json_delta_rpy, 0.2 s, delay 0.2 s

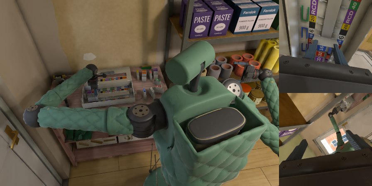R 281 -517 272, 50 86 5, -31 23 -92, 110. L 687 366 67, 1 1 -100, -97 24 0, 44. Base. Camera -461 454 1139, 66 -26 -71, -38 -92 -2

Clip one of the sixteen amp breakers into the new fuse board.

{"right": {"position": {"x": -0.8, "y": 0.2, "z": 0.3}}, "left": {"position": {"x": -1.1, "y": -0.3, "z": 1.1}, "grip": 0.50}}
